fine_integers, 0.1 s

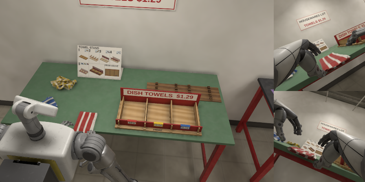R 387 -75 32, 84 36 -42, 44 0 90, 69, tips 12 8 134, 25 94 135, 7 94 135, -11 94 131. L 413 72 61, 64 -36 -68, -70 11 -71, 69, tips 12 -8 134, 25 -93 136, 7 -93 135, -12 -94 131. Base. Camera -454 -491 1363, 71 7 -70, 11 -99 1
38651,-7521,3188,14154,17873,12872,6929,1167,842,13402,2463,9377,13546,654,9404,13544,-1141,9412,13125,41336,7233,6071,-15982,20817,-10445,6899,1162,-826,13422,2469,-9342,13572,661,-9347,13524,-1159,-9408,13134,0,0,0

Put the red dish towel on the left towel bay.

38762,-6362,2435,14087,17802,12934,6979,1193,806,13404,2459,9397,13545,653,9424,13546,-1146,9392,13125,40281,6523,3979,-15186,19535,-11639,6922,1174,-796,13423,2465,-9351,13533,659,-9392,13535,-1162,-9393,13134,0,9,-3
